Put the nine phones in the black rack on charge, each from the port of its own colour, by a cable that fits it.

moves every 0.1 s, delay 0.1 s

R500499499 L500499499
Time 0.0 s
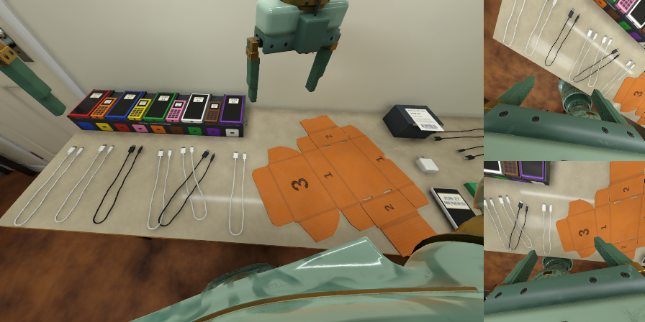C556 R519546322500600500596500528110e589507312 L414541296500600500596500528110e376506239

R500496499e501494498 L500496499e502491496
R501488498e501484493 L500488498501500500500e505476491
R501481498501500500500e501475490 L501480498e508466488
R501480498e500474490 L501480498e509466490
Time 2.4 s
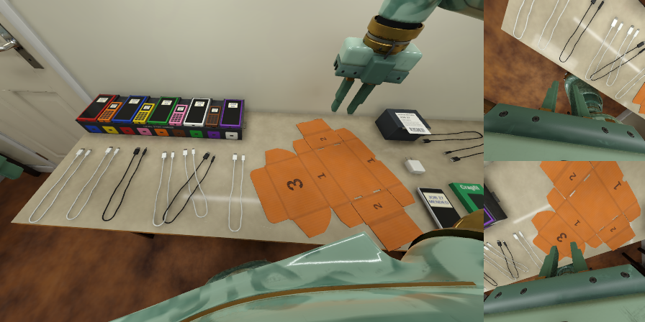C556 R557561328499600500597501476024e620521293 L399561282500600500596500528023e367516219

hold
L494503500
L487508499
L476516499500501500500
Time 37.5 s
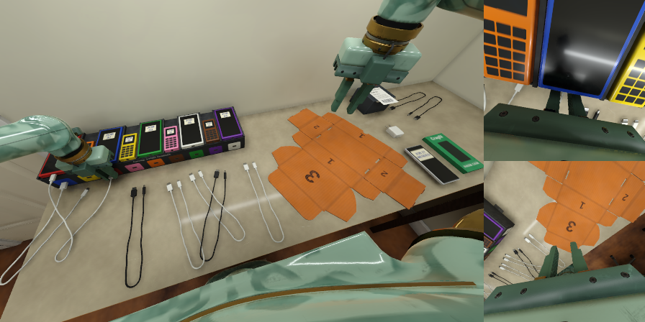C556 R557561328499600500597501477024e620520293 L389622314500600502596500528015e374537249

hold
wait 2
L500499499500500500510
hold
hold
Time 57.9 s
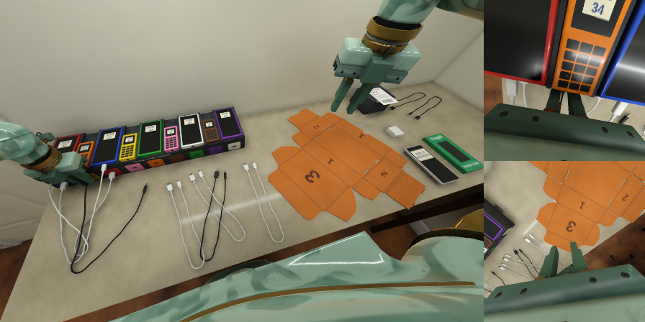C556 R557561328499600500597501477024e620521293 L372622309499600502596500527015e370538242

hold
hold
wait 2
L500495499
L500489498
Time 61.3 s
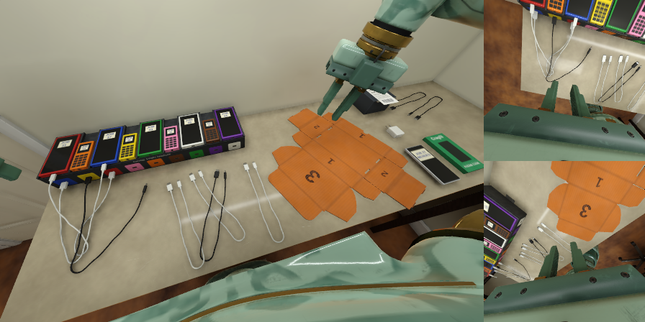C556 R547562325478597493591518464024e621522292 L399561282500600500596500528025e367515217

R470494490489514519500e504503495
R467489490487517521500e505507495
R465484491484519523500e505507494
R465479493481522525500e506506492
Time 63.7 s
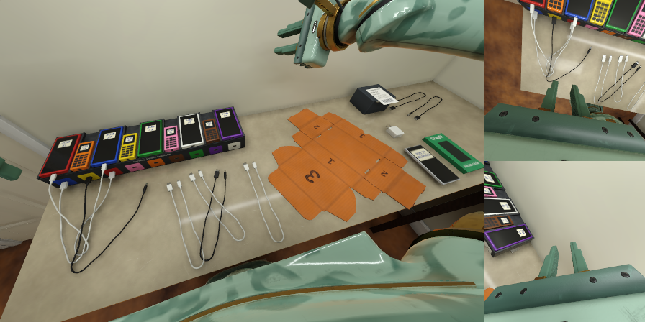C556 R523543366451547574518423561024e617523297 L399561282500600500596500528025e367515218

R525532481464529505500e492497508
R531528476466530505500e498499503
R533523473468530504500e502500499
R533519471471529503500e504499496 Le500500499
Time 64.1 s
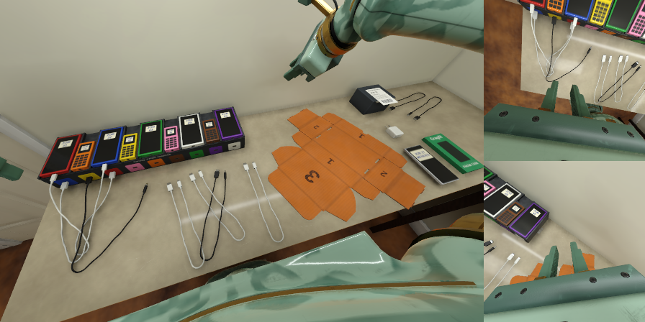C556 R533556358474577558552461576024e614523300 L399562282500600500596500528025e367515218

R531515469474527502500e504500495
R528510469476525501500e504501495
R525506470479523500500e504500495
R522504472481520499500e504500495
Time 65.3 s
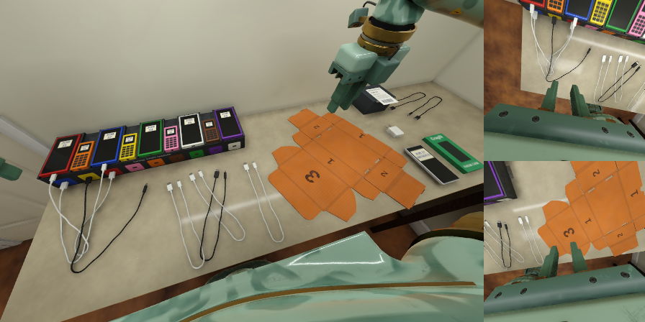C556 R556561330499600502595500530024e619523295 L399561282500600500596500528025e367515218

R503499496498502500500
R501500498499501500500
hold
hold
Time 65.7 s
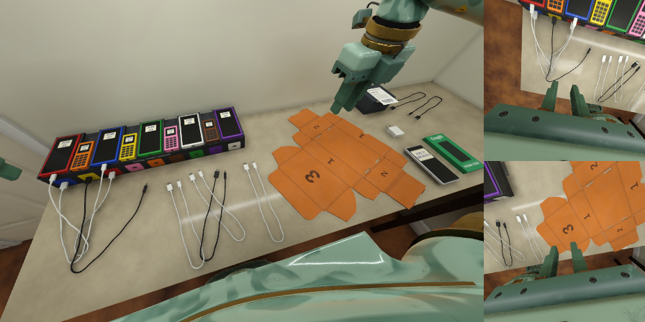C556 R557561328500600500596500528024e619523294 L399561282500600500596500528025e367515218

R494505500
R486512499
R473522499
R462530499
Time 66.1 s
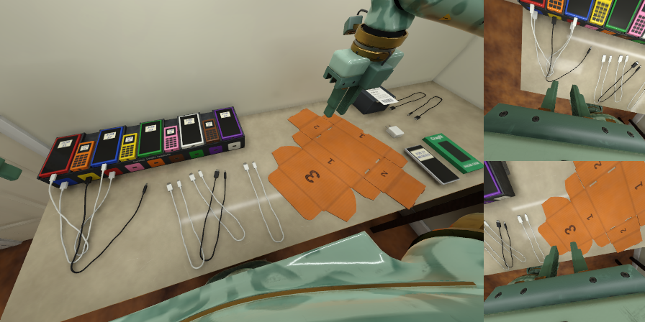C556 R553565328500600500596500528024e618524296 L399561282500600500596500528025e367515218

R455536499
R452538499500500500500
R451540499
R450540499
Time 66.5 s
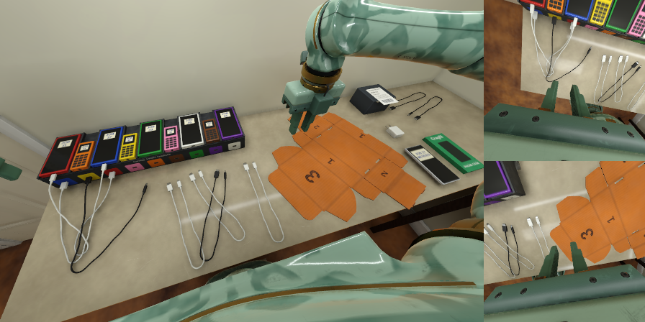C556 R534580328501600499596499528024e606526308 L399561282500600500596500528025e367515218

R451540499
R452539499
R458539499
R464538499
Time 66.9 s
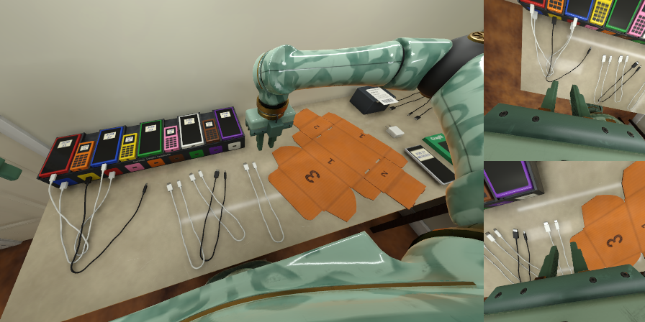C556 R514597328501600499596499528024e588533319 L399561282500600500596500528025e367515218

R474535499501499501500
R482531500
R489523500
R494515500
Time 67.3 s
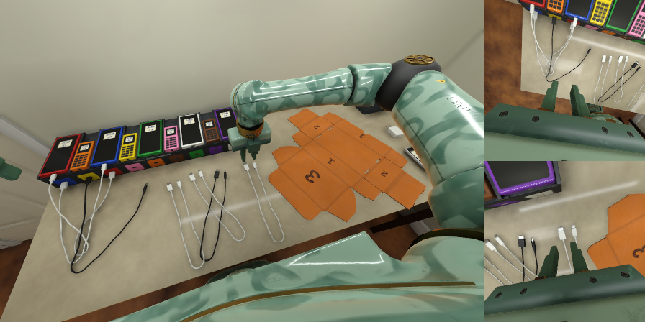C556 R504611327501600500596499529024e576543322 L399561282500600500596500528025e367515218

hold
R499502499
hold
hold
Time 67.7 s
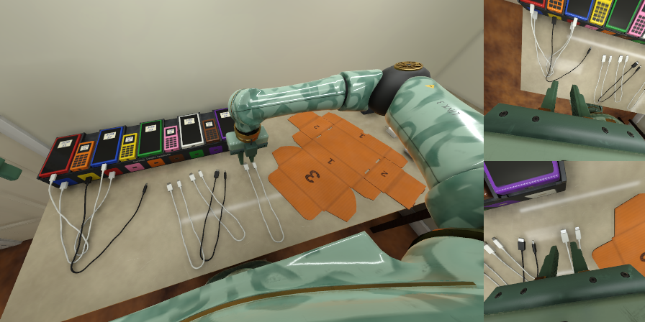C556 R503614327501600500596499529024e574545322 L399561282500600500596500528025e367515218

R501499500
hold
R500502500
R500508500
R501516500
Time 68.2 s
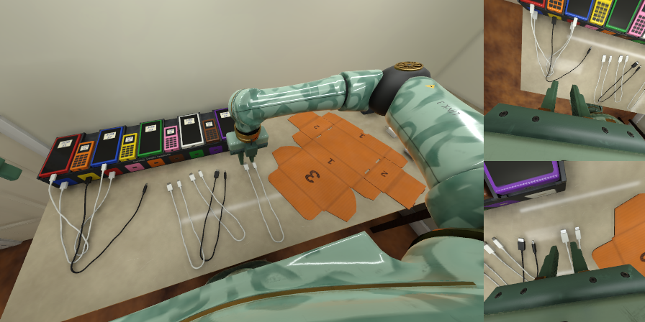C556 R503614327500600500596500529024e574546322 L399561282500600500596500528025e367515218

R501522500
R501524499500501500500e500519496
R501521499
R500515500
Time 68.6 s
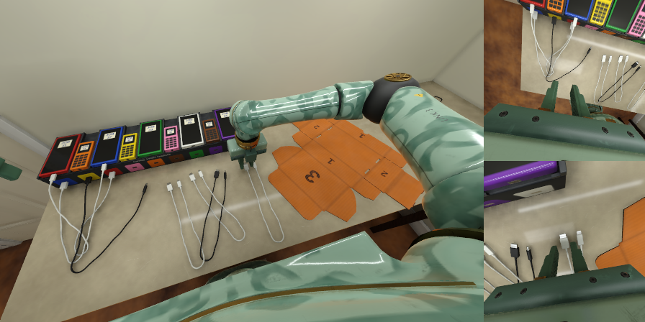C556 R503622327501600500596499528024e574551322 L399561282500600500596500528025e367515217

R500511500
R500507500
hold
hold
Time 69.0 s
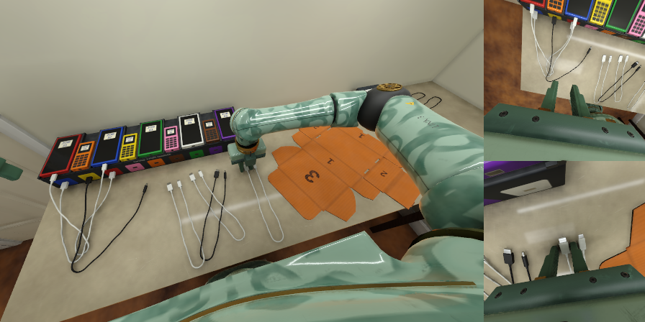C556 R503627328500600500596500528024e573555321 L399561282500600500596500528025e367515218

R501503500
R501501500
R501499500
R500497500
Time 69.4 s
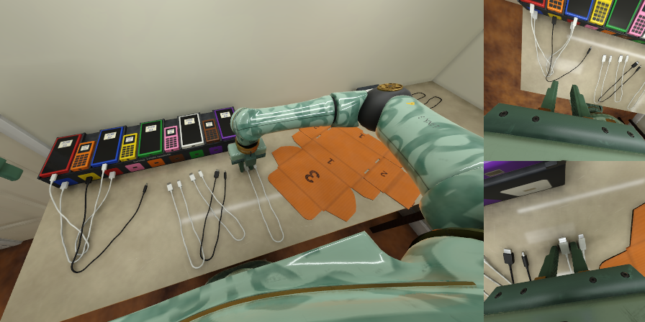C556 R503627328500600500596500528024e574555321 L399561282500600500596500528025e367515218

hold
R500498499
hold
hold
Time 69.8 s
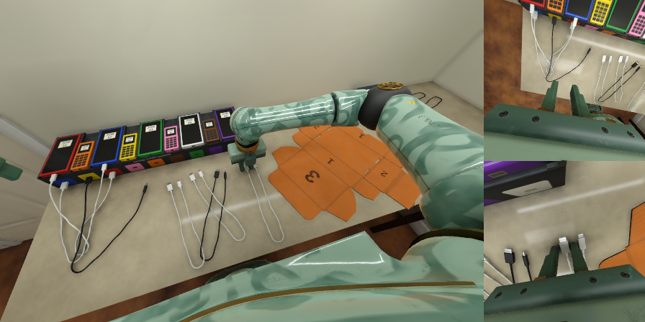C556 R503626327501600500596499528024e573554321 L399561282500600500596500528025e367515218

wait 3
R501499499
hold
hold
R500499500
hold
R500500500500500500490
hold
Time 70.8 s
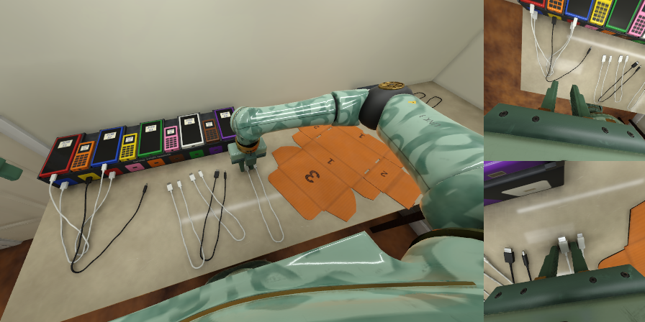C556 R504626328501600500596499528024e574554321 L399561282500600500596500528025e367515218

R500503499
R500507499
R500509499
hold
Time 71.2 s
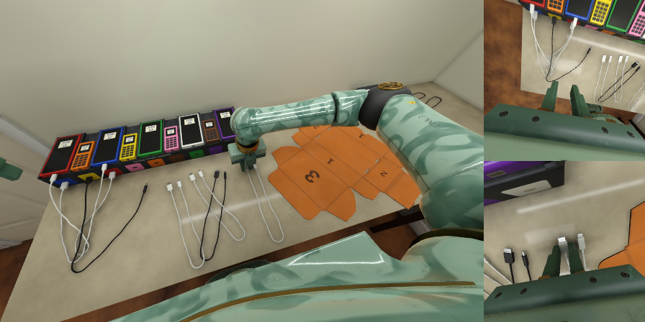C556 R504626328501600500596499528016e573554321 L399561282500600500596500528025e367515218

hold
hold
R501506500500500500492
R501506500500500500492
R501505500500500500492
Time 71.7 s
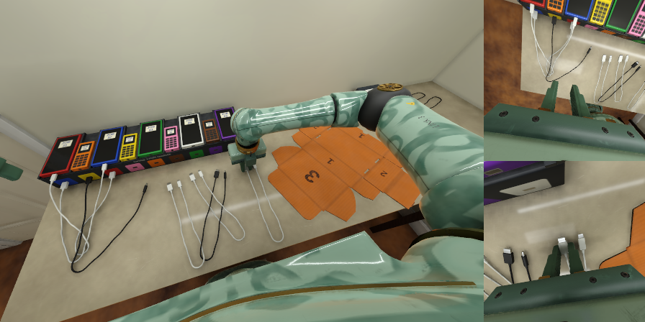C556 R503627328500600500596500528015e574555321 L399561282500600500596500528025e367515218

hold
R500502500
R500495500
R497486501
R491477503
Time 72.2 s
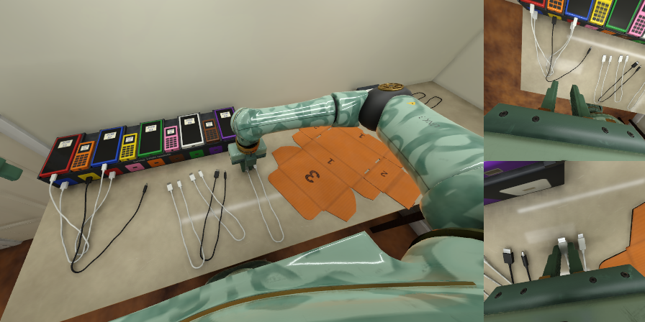C556 R504626327500600500596500528015e574554321 L399561282500600500596500528025e367515218

R486480506501500500500
R483491512
R484502515501501500500
R489507514
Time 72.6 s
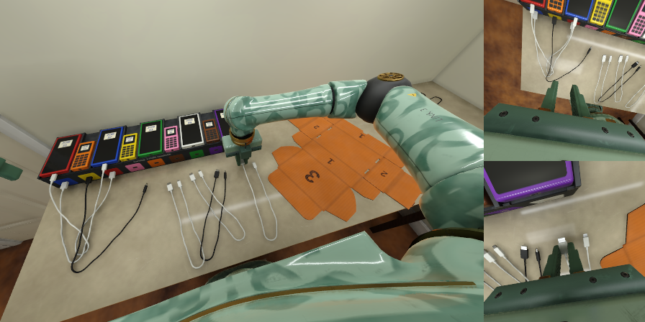C556 R499619330500600501596500528015e569550323 L399561282500600500596500528025e367515218

R494506511
R497503508
R499501506
R499500505501500500500
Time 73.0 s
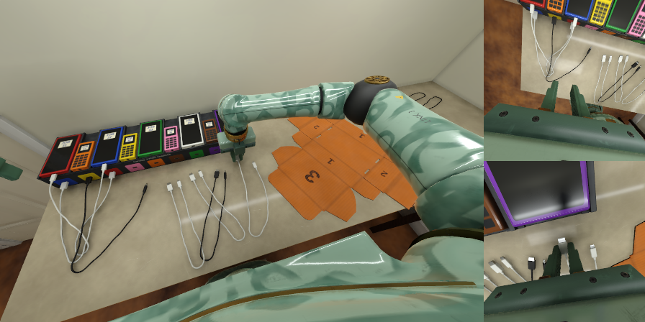C556 R495622335500600501596500527015e565552323 L399561282500600500596500528025e367515218

R499500504
R499500503
R500500502
hold
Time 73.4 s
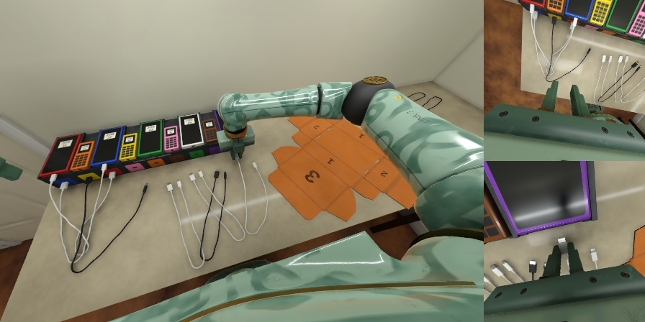C556 R495622337500600502596499527015e565552323 L399561282500600500596500528025e367515218

hold
hold
R500499503
R500498506
R500498508
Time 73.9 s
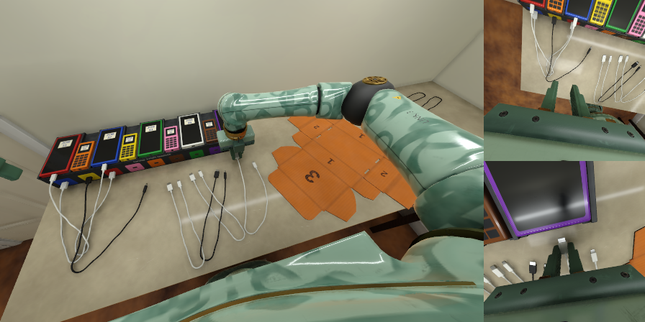C556 R495622338500600502596499527015e564552323 L399561282500600500596500528025e367515218

R500498508
R500499505
R500499502
hold
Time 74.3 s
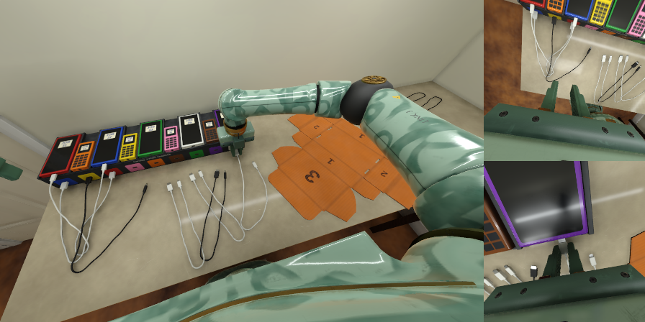C556 R495621341500600502596499527015e564552323 L399561282500600500596500528025e367515218

hold
R500499501
R500499502
R500499503
R499499504
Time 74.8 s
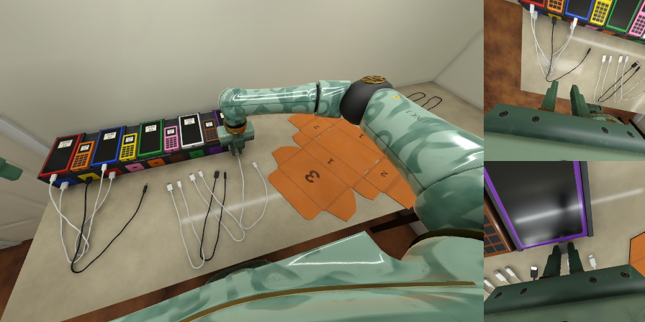C556 R495621342500600502596499527015e564552323 L399561282500600500596500528025e367515218

R498499506
R498499507
R499500507
R499499506
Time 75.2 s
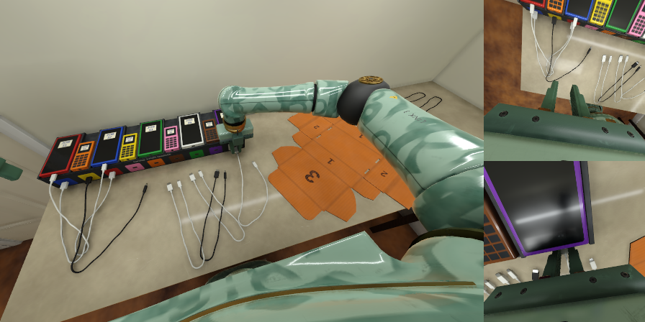C556 R494621344500600502596499527015e562552323 L399561282500600500596500528025e367515218

R499499505
hold
hold
hold
R499499505
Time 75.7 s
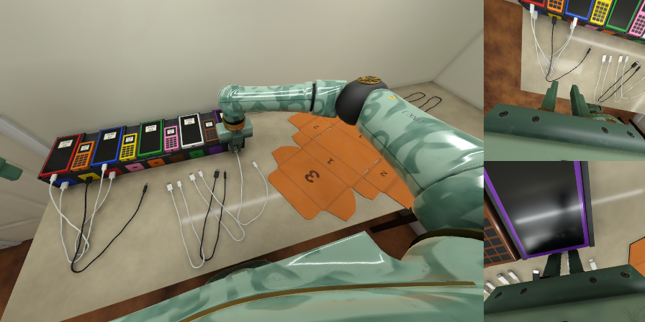C556 R494621345500600501596499528015e561552323 L399561282500600500596500528025e367515218

R499499507
R498499509
R498499509
hold
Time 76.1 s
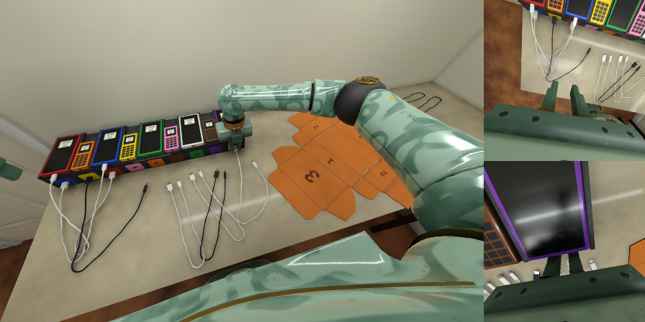C556 R493621346500600500596499527015e561552323 L399561282500600500596500528025e367515218

R499499507
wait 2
R500499505
R500499503
R501499501
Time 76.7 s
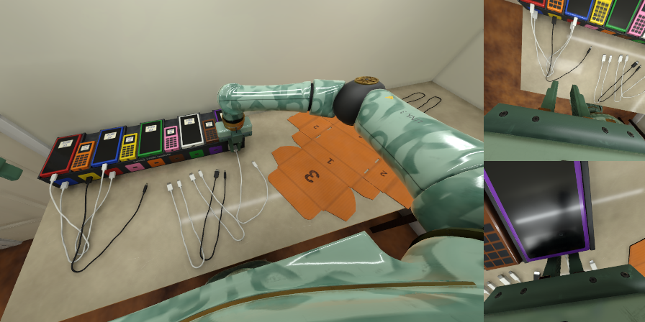C556 R493621346500600500596499527015e560552323 L399561282500600500596500528025e367515218

R501499499
hold
hold
hold
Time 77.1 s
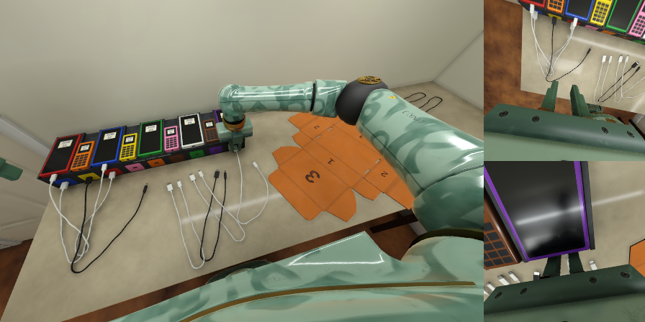C556 R494621346500600502596500527015e562552323 L399561282500600500596500528025e367515218

R501499499500500500510
hold
hold
hold
hold
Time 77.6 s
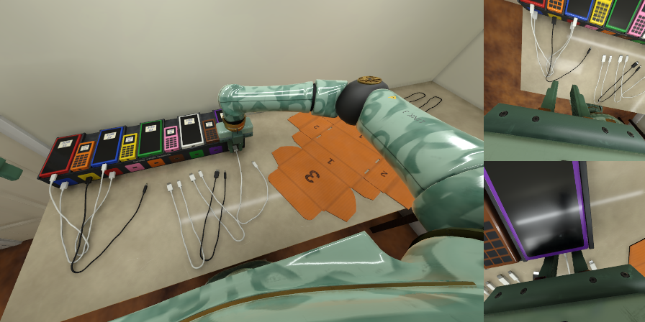C556 R494621345500600502596500527025e562552323 L399561282500600500596500528025e367515218

hold
R500495499500500500495
R500488498
R501478496
R502469493
R501459490499500500500
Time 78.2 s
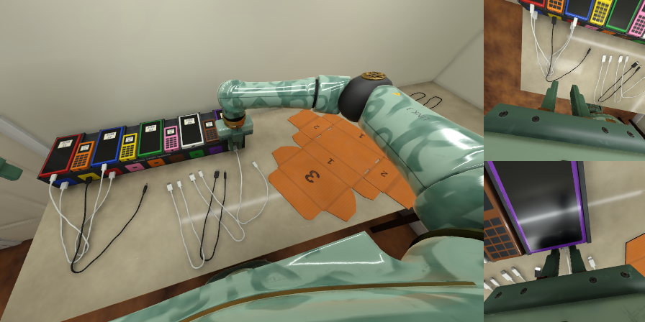C556 R494617345500600502596500528020e563549323 L399561282500600500596500528025e367515218

R498456487
R485464482498499499500
R471477477
R457493472499499499500
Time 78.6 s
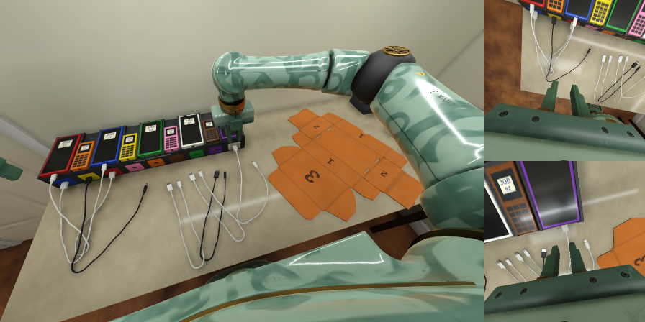C556 R491600340500600501596500528020e562539325 L399561282500600500596500528025e367515218

R449505469500498500500
R451513471500495500500
R458518475500493501500
R470525481500489501500
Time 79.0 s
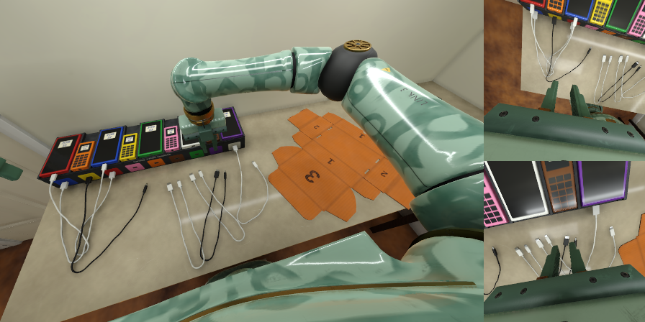C556 R472601328501600500595499532020e544538323 L399561282500600500596500528025e367515218

R481529487500487501500
R490525492500488501500
R495516496500492501500
R498508498500496500500
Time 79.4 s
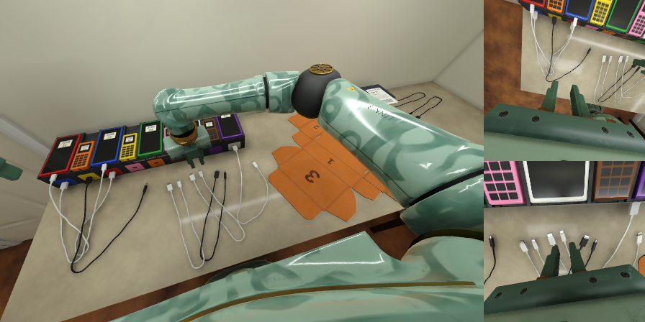C556 R463611322501600500589500546020e535546320 L399561282500600500596500528025e367515218

hold
R500500499
hold
hold
R501504499
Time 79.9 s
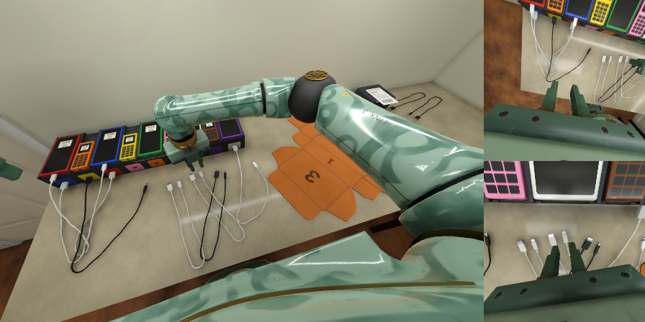C556 R462613321501600500587500550020e534548320 L399561282500600500596500528025e367515218

R502509499500499500500
R503516498
R503520498
R502521497
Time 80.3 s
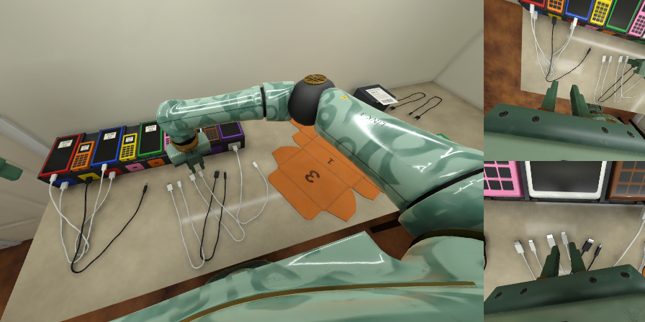C556 R463617321501600500586500550020e534550319 L399561282500600500596500528025e367515218

R501517498501499501500
R501512499
R501507500500500500500
hold
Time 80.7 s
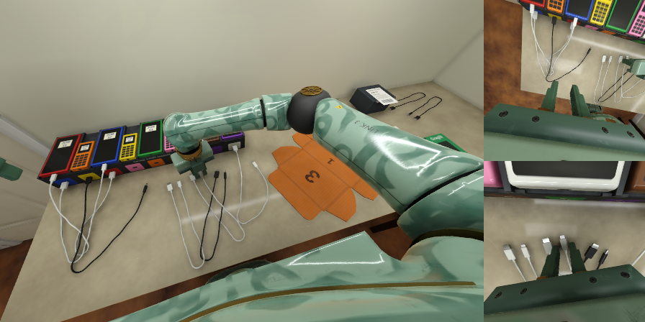C556 R464625320500600500586500551020e535555318 L399561282500600500596500528025e367515218

R500501499
hold
hold
R500500500500500500490
R500501500
